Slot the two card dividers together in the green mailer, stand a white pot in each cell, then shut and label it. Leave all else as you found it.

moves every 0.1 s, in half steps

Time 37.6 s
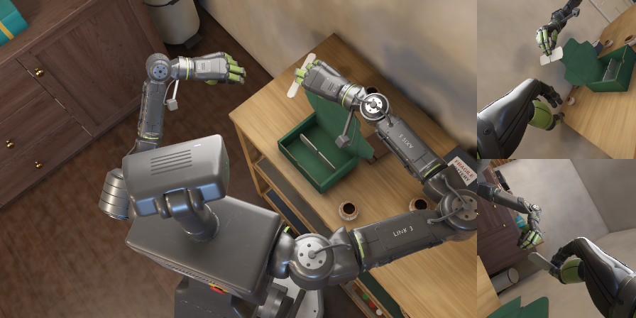C567 R503790419463564567425436520000t515540625i523553625m508553625r490543556l478542551e578769320 L458814438551584520414550511016t515469624i524438625m506438625r490460566l479461560e389832381

R458552443469512516500
R464554445467512512500t501518493i499494498
R472556446467512506500
R481556451466514501500
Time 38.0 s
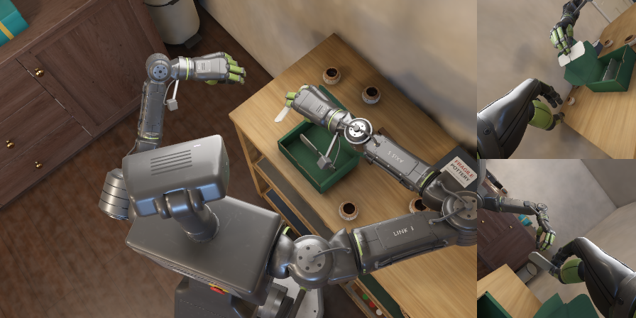C567 R497802407464576553433439542000t515540625i523554625m508553625r490543556l478542551e579765317 L458814438551584520414550511016t515469624i524438625m506438625r490460566l479461560e389832381

R490556456467516496500
R502556463468516492500
R511554470469516488500
R522550476471514482500
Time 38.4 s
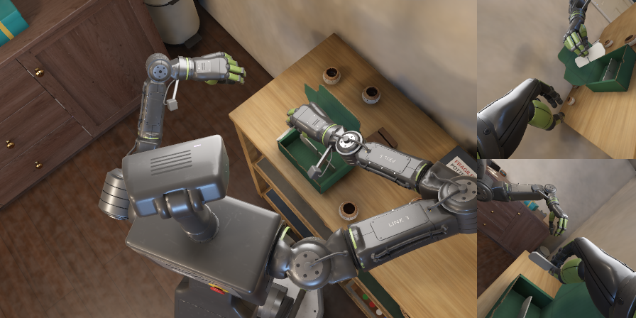C567 R498815400475589538436455563000t515540625i523554625m508553625r490543556l478542551e577752321 L458814438551584520414550511016t515469624i524438625m506438625r490460566l479461560e389832381

R531546481472514477500
R533536485475512480500
R530526488481508482500
R530522488483506483500e480468515
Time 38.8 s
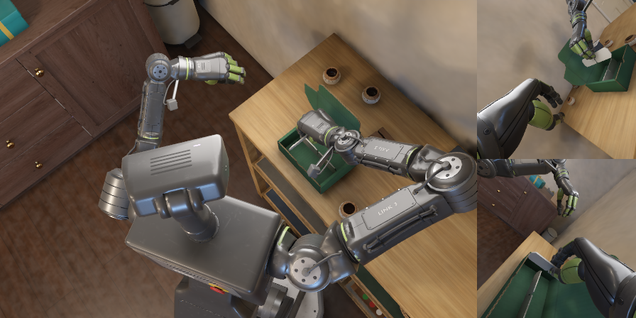C567 R506824397490597524437476574000t515540625i523554625m508553625r490543556l478542551e571737327 L458814438551584520414550511016t515469624i524438625m506438625r490460566l479461560e389832381

R531526487483506483500e491490508
R531532484481506482500e495500509
R523534488486504486500e501514511
R509538492e511534509
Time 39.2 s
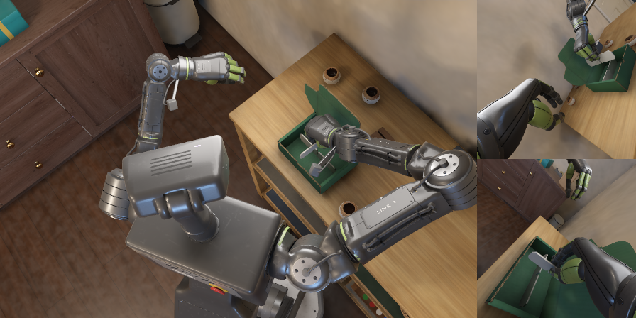C567 R512831394501599513438491578000t515540625i523554625m508553625r490543556l478542551e570737329 L458814438551584520414550511016t515469624i524438625m506438625r490460566l479461560e389832382

R503528497498500499500e512534504
R500512497
hold
hold
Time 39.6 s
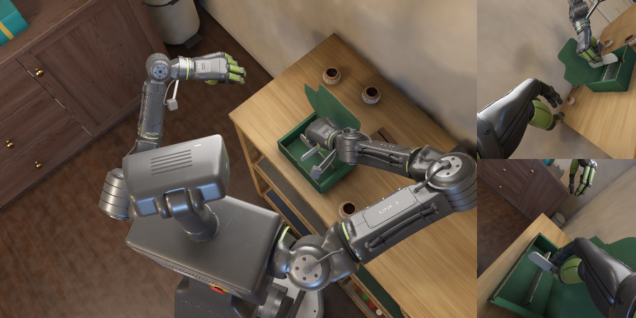C567 R512834394502599513438491578000t515540625i523554625m508553625r490543556l478542551e572742329 L458814438551584520414550511016t515469624i524438625m506438625r490460566l479461560e389832381

R498498499
R497504503496496499500
R497510507493494499500
R495514509492494501500
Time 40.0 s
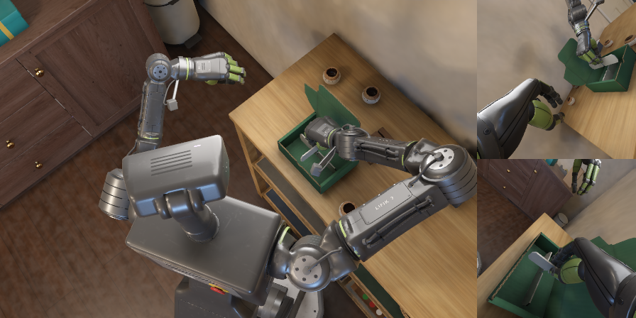C567 R512836395501600509436494576000t515540625i523554625m508553625r490543556l478542551e569740332 L458814438551584520414550511016t515469624i524438625m506438625r490460566l479461560e389832381

R495514506494494501500e484498526
R497514503497496500500i499494498m498490495e497512513
R500516497
hold
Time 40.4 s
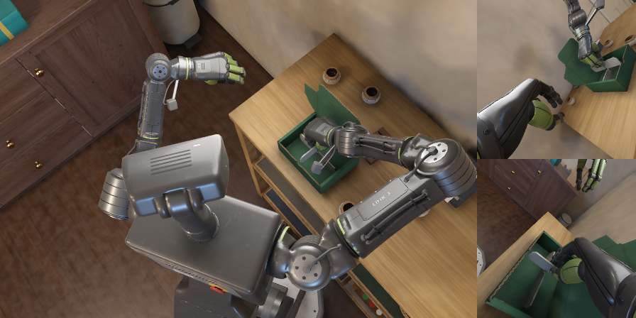C567 R511839396501600507434496575000t515540625i524554625m508553625r490543556l478542551e568741336 L458814438551584520414550511016t515469624i524438625m506438625r490460566l479461560e389832381

R500502497
hold
hold
R498504499
R498512499501498498500
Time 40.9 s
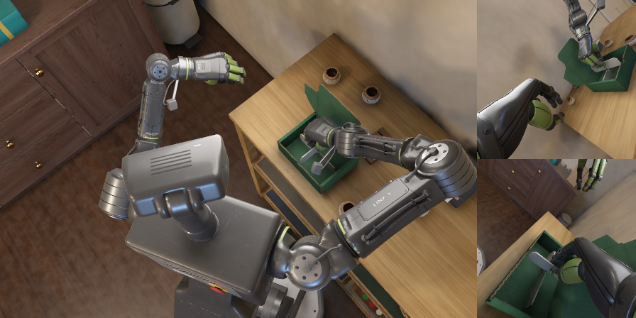C567 R511840396501600507434495575000t515540625i524554625m508553625r490543556l478542551e568743336 L458814438551584520414550511016t515469624i524438625m506438625r490460566l479461560e389832381

R500516500
R501516498500500500500
R500516497
R500518497
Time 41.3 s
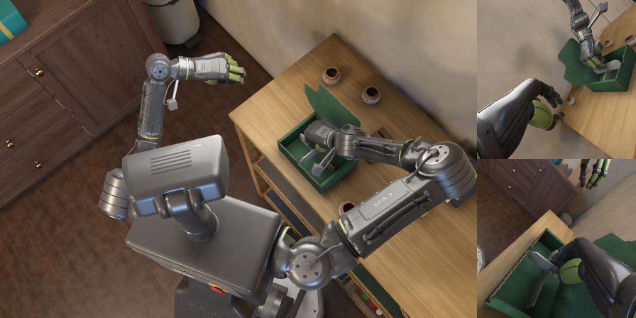C567 R511843396501600507433495575000t515540625i524554625m508552625r490543556l478542551e569746336 L458814438551584520414550511016t515469624i524438625m506438625r490460566l479461560e389832381

R500520497
R500520497
hold
R501506496
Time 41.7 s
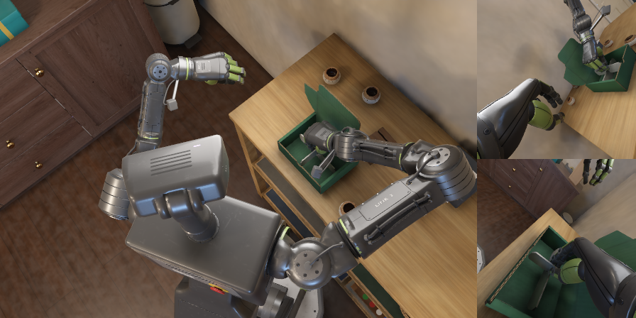C567 R511846396501600507434495575000t515540625i524554625m508552625r490543556l478542551e570750337 L458814438551584520414550511016t515469624i524438625m506438625r490460566l479461560e389832381

hold
hold
R500502497t500509497i499497499m499495497
R501498498t500499500i500499500m500499500
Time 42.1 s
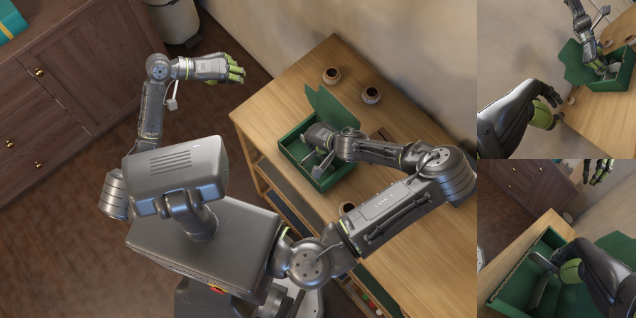C567 R511846396501600507434495575000t515540625i524554625m508553625r490543556l478542551e570750337 L458814438551584520414550511016t515469624i524438625m506438625r490460566l479461560e389832381

R501488498t500498500i500502500m500502500
R500478497t500496500i500504500m500504500
R498472496i500505500m500504500
R498472499i500503500
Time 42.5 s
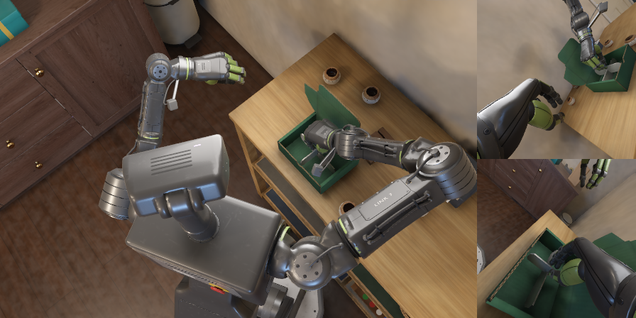C567 R511842396501600507434495575006t515536625i524558625m508557625r490543556l478542551e569746336 L458814438551584520414550511016t515469624i524438625m506438625r490460566l479461560e389832381

R498480499496504499500i500501500m499502500r500498504l501498502
R498490499492508501500r500499503l501497503
R497494500490508502500m499501500r500498507l500498505
R498496499492508501500r500500504
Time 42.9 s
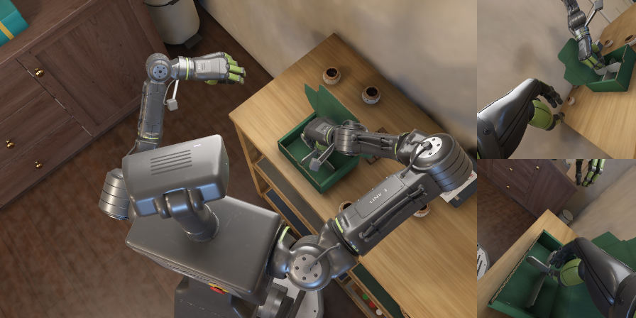C567 R511840396500600501437499578008t516536625i524559625m507558625r490541561l478539555e566740338 L458814438551584520414550511016t515469624i524438625m506438625r490460566l479461560e389832381

R497498497r500500504l500500503
Rr500500502
Rr500500502l501500502
Rr500500502
Rt499506500i500495500m500496501r500499502l500500502
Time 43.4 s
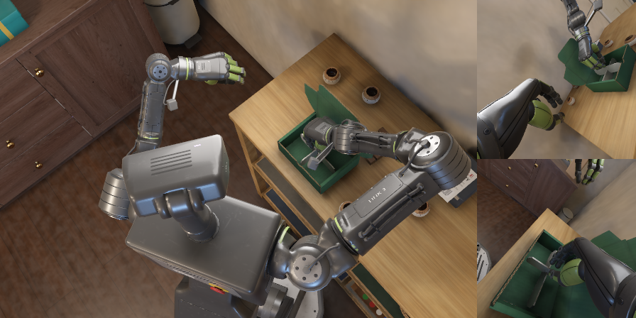C567 R511840395501600500438500579008t515536625i524558625m507558625r490541565l479539558e565739339 L458814438551584520414550511016t515469624i524438625m506438625r490460566l479461560e389832381

hold
Rt500506500i500494500m500495500l500500501
Rt500504499i500498499m499498499
Rt501512496i499494498m499494497r500500498l501500499e505506497
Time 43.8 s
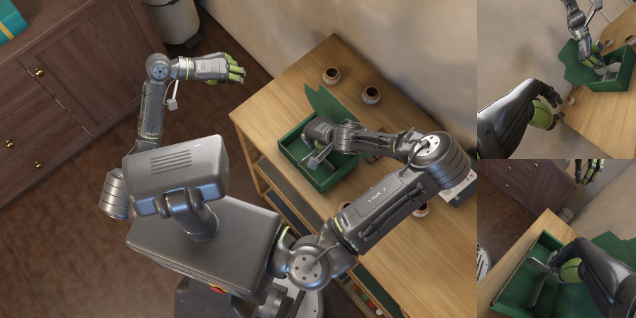C567 R511840395501600500438500579000t515542625i524553625m506553625r490540566l478539560e565739339 L458814438551584520414550511016t515469624i524438625m506438625r490460566l479461560e389832381

R500500497500504503500t502521491i497490496m499490495r500500497l501500497
R500502497500508503500t503522490i497490496m499489495r500500497
R501508496t502512495i498494497m500494497r500500497l501501497e511524493
R500512497t501503499i500499499m500499499r500500497l501501497e511526496
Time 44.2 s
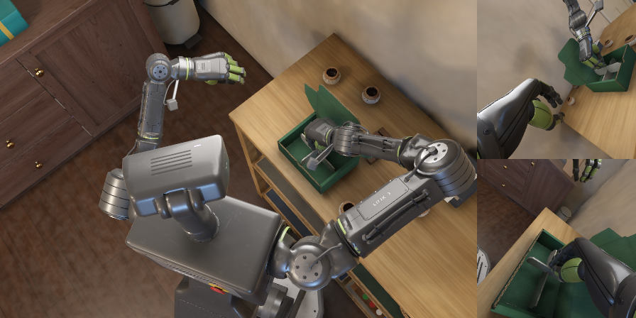C567 R511842395500600500441500581000t515545623i523552625m506551625r490540562l479539556e568744337 L458814438551584520414550511016t515469624i524438625m506438625r490460566l479461560e389832381

R500514497t500500499i501500500m500501500r500500497e510528498
R498514499t500501499r500500497l500500498e510528498
R500518497i500499500r500501499l499501499e506530499
R500520497t501510496i499495498m500498499l500501500e504530501
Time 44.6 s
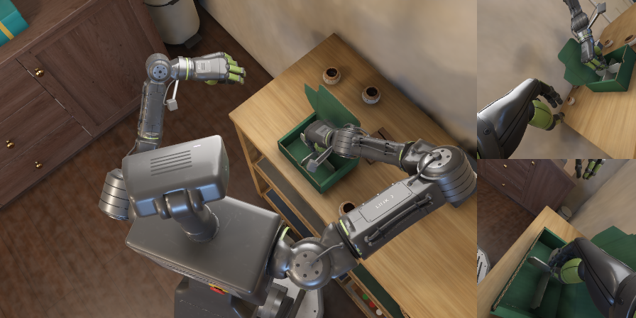C567 R511844396500600500441499581000t515543623i524553625m506551623r490541559l479540554e570749336 L458814438551584520414550511016t515469624i524438625m506438625r490460566l479461560e389832381

R500522497t501506498i499497499m500499500r500501501l500500501e506532499
R501520496r500500502l500499502e507530498
R501520496e507528498
R501520496t500506499e506526499
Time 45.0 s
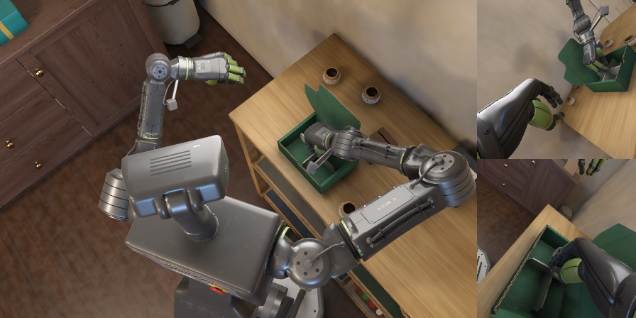C567 R510847396499600501441499581000t515544623i524552625m506550623r490541561l478540555e571755335 L458814438551584520414550511016t515469624i524438625m506438625r490460566l479461560e389832382

Rt500507498i499496498m500498500e503520500
R504518495t501508497
Rt501509497i498495498
Rt501510497m500497500r499500499l501501499
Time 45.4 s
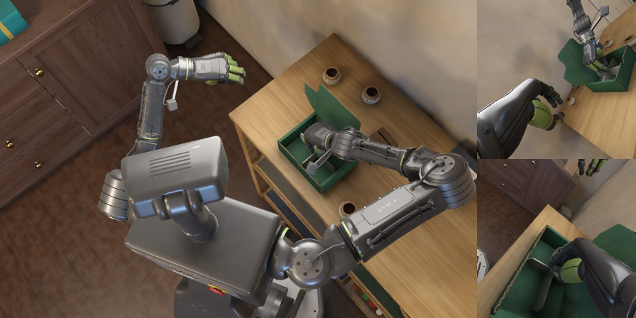C567 R510847396499600501441499581000t515545623i524552625m506550623r490541561l478540556e572756335 L458814437551584520414550511016t515469624i524438625m506438625r490460566l479461560e389832381

R504514495t501510496
R504496495t501505498i499498499m500500501r500500501l500500501e502500494
R503472497t500494500i500505500m500507502r500500502e506486487
R497446500t500487501i501510501m500511502r500498503e505478481
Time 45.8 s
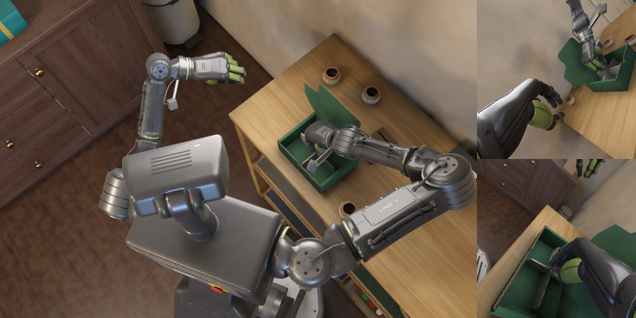C567 R511843396500600500441500581000t515543623i523555625m506554625r490541562l478540556e572755333 L458814438551584520414550511016t515469624i524438625m506438625r490460566l479461560e389832382

R492434501503496500500t500487501i501508500r500499503l500500502e506480479
R478444505508484496500i500505500r500500502e502490491
R467452515513474493500r500500502e497496507
R464464519515470491500r500501502l501500501e492502517
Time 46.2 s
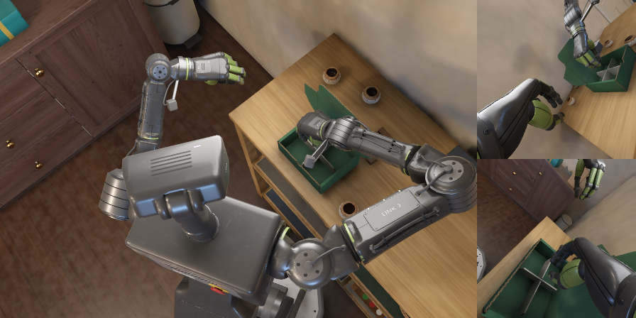C567 R506832398503600507431496572015t515532624i524562625m506562626r490540565l478540558e573752331 L458813437551584520414550511016t515469624i524438625m506438625r490460566l479461560e389832381

R464464519518470491500
R465462521519470489500l500500501
R465458524520470491500l500499501
R469456526520472491500
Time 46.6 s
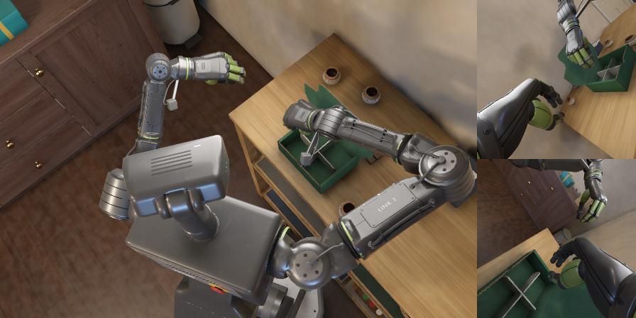C567 R499824404507597523416493554015t516532624i524562625m506562626r490540567l478539559e570749336 L458814438551584520414550511016t515469624i524438625m506438625r490460566l479461560e389832382

R470452530522472489500
R476444540520474488500
R483434550519474487500
R496428559516480487500
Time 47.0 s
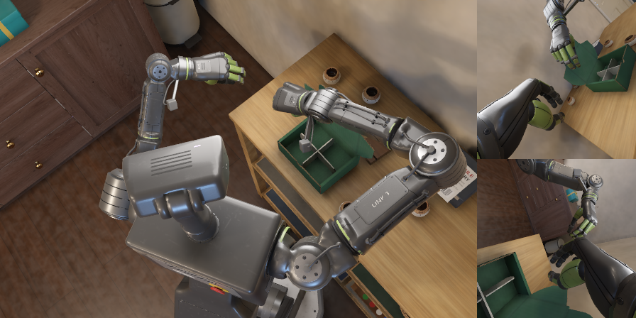C567 R495811414510592538407495536015t516532624i524562625m506562626r490541567l478539559e565742340 L458814438551584520414550511016t515469624i524438625m506438625r490460566l479461560e389832382

R514424563510486490500
R535428565500492500500
R552436563490494510500
R565458553486496520500e508548512
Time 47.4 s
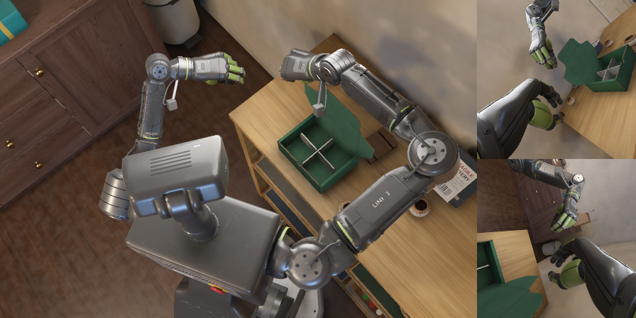C567 R503796428506593536405494531015t516532624i524562625m506562626r490541567l478539559e564745343 L458814438551584520414550511016t515469624i524438625m506438625r490460566l479461560e389832382

R571480542486498530500e510556510
R576508536491502534500
R577530532498506534500
R577550529506510531500
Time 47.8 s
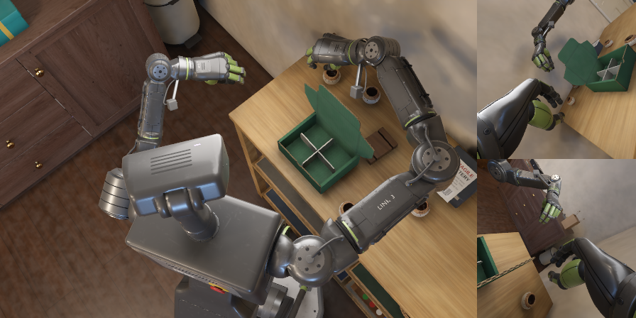C567 R519799437483593532410472534015t515532624i524562625m506562626r490541567l478539559e567759343 L458814438551584520414550511016t515469624i524438625m506438625r490460566l479461560e389832381

R577562526510514526500
R576572520511518519500
R573572515511520512500
R571574511512522504500
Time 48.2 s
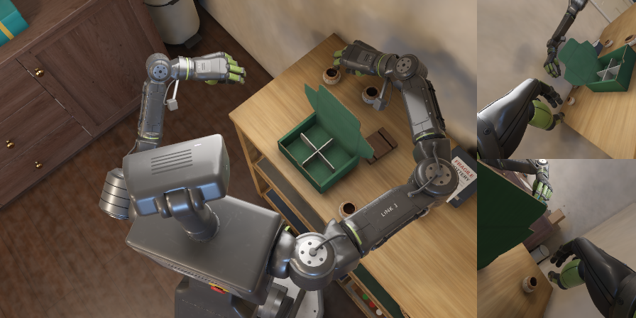C567 R535815442476588541420458542015t515532624i524562625m506562626r490541567l478539559e569775340 L458814438551584520414550511016t515469624i524438625m506438625r490460566l479461560e389832381

R572574504512522502500
R571574498510522500500e498564477
R566572494508522496500
R551568495507518495500
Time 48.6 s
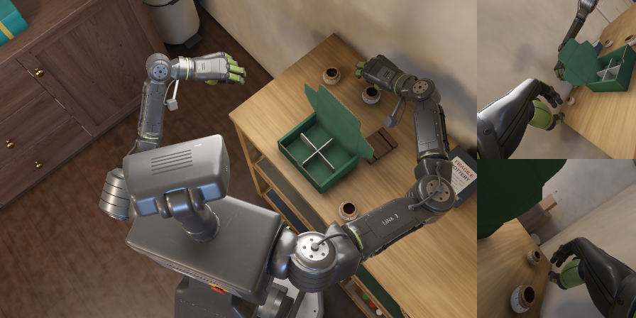C567 R551831442484585550427455552015t515532624i524562625m506562626r490541567l478539559e569788335 L458814438551584520414550511016t515469624i524438625m506438625r490460566l479461560e389832381

R531560497504512495500
R507552501
R495538503501502498500
R492520504
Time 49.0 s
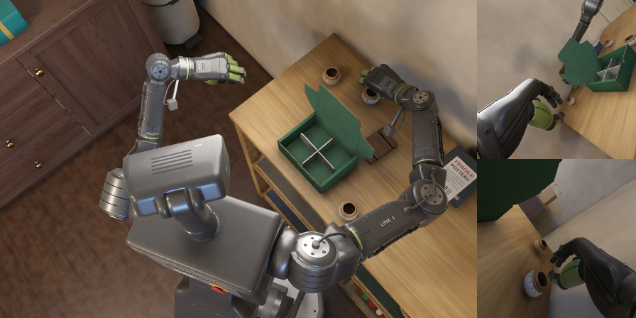C567 R553842443487584552429456554015t516532624i524562625m506562626r490541567l478539559e566794335 L458814438551584520414550511016t515469624i524438625m506438625r490460566l479461560e389832381

hold
hold
hold
R494516501
R489536504498502499500
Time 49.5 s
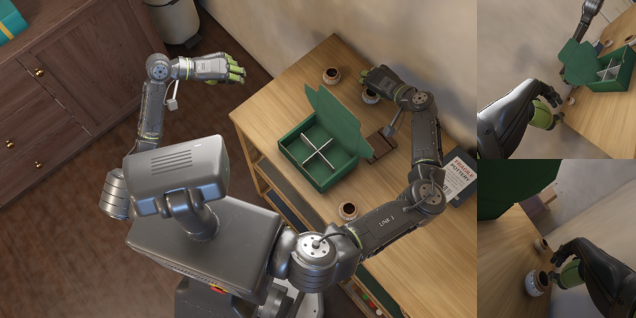C567 R552844443487584552428456554015t515532624i524562625m506562626r490541567l478539559e565796335 L458814438551584520414550511016t515469624i524438625m506438625r490460566l479461560e389832381

R486542504
R492532504501500498500
R494518501
hold
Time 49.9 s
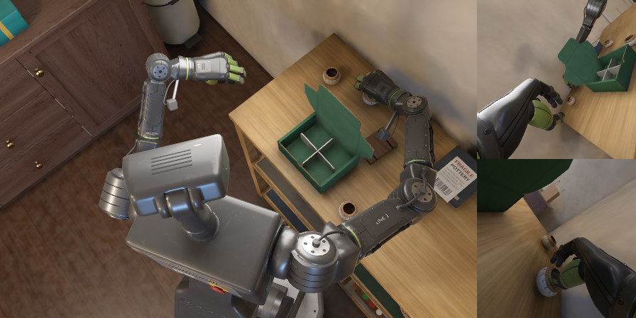C567 R551851444488585552428456554015t515532624i524562625m506562626r490541567l478539559e562800338 L458814438551584520414550511016t515469624i524438625m506438625r490460566l479461560e389832381

hold
Rt499500500
Rt500504500i500496500m500494499
R498498499
